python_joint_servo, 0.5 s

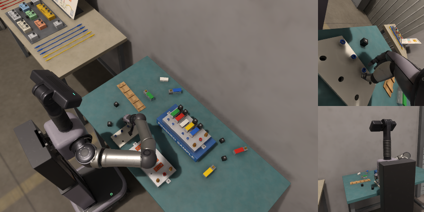R joints 99 46 61 116 -63 -40 -53, 367 -9 899, 0 0 -100, -24 97 0, 14, tips 13 20 105, 13 58 105, 5 36 62, -8 34 55. Torso joints 796. Base. Camera 65 -663 2323, 33 39 -86, 81 -59 4
arm.servo_j([1.730, 0.800, 1.072, 2.033, -1.097, -0.697, -0.930])
arm.gripper.move(0.014)
arm.move_thumb(0.013, 0.020, 0.105)
arm.move_index(0.013, 0.058, 0.105)
arm.move_middle(0.005, 0.036, 0.062)
arm.move_ring(-0.008, 0.034, 0.055)
torso.move(0.796)
base.move(0.000, 0.000, 0.000)

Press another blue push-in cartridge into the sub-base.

arm.servo_j([1.696, 0.783, 1.048, 2.013, -1.117, -0.658, -0.943])
arm.gripper.move(0.015)
